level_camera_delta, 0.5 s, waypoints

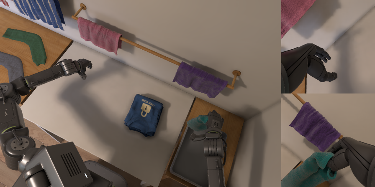R 377 893 308, 14 90 42, 32 -44 84, 6, tips 5 34 102, 14 50 105, 4 54 106, -11 49 103, -23 47 92. L -228 1077 643, 2 100 4, -44 5 -90, 39, tips 12 -14 105, 18 -65 105, 3 -65 105, -11 -66 102, -23 -67 92. Base. Camera 1999, 7 90 43, 100 -8 0

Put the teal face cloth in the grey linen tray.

R580517480497512500494t511526486i502484493m500489495r501493497l500500500 L500500500500500500501t500499500i500500500m500500500r500501500l500500500 B500500500
